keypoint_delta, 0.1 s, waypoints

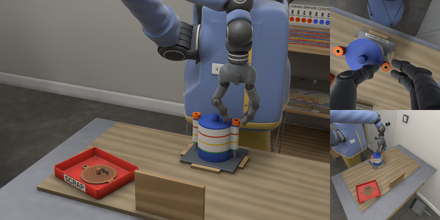R 211 699 1508, 0 100 0, 99 0 -16, 31, tips 0 -27 177, 15 26 178, -15 26 178. Base. Camera 874, 0 41 91, 100 1 0

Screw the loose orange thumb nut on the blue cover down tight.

R501500498503500460496501537t500500500i500501500m500501500 B500500500
